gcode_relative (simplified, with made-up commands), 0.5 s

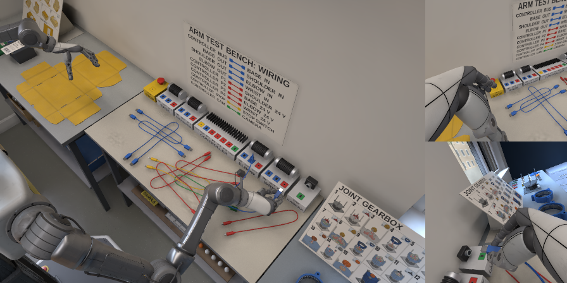R 729 -579 960, 85 -3 -52, -5 -100 -3, 2, tips 16 38 134, 18 64 136, 7 48 68, -11 47 59. L 563 330 1122, -1 -43 -90, -100 3 0, 104, tips 9 10 133, 25 -112 135, 6 -113 135, -11 -113 131. Base. Camera 129 -811 2058, 45 41 -79, 68 -73 0

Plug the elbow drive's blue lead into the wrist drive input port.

T1 G91 G1 X15.9 Y20.9 Z-2.3 A0.5 B15.6 C13.4 S0.0
T1 M100 (thumb) 2.5 14.5 -7.9
T1 M100 (index) 2.7 -13.2 -9.1
T1 M100 (ring) 0.0 0.0 1.1
T2 G91 G1 X0.3 Y-0.1 Z-0.1
